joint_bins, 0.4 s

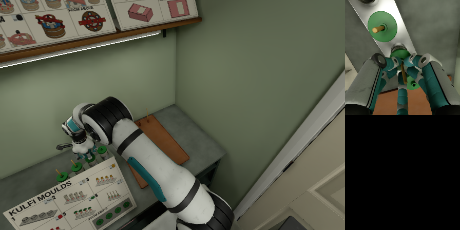R joints -19 53 77 1 41 85, 700 227 125, 14 6 -99, 40 -92 0, 18, tips 0 -17 147, 17 -5 146, 10 14 147, -10 14 147, -17 -6 147. Torso joints 781. Base. Camera 11 141 912, 59 -42 -69, -57 -82 0

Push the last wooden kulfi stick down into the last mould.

128 115 130 128 139 128 29 128 128 128 128 128 128 128 128 128 128 128 128 128 128 128 128 128 128 128
